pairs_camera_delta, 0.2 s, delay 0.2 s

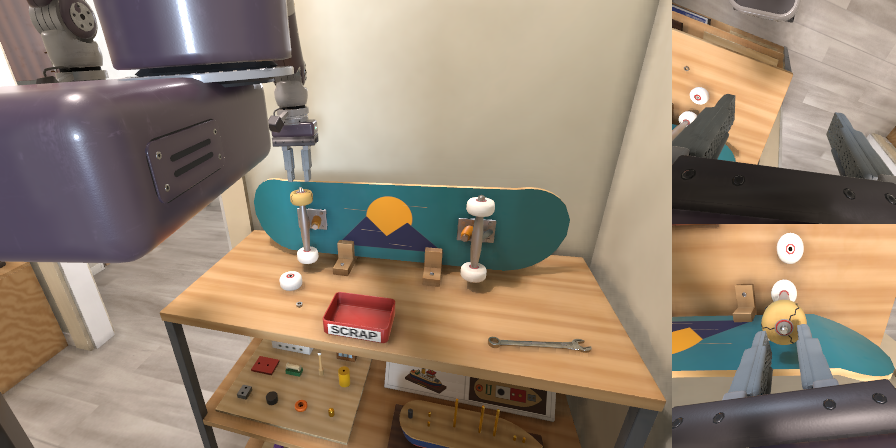R -85 -113 850, 6 91 40, -99 0 15, 28. L -389 -101 633, 6 91 41, -99 0 15, 94. Base. Camera 495, -6 -91 -41

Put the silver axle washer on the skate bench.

R: position x=+1 y=+17 z=+8 rotation rx=+0.2 ry=+0.0 rz=-0.1 grip=-6 | L: position x=+0 y=+0 z=-1 | base forward=+0 left=+0 turn_left=+0.0
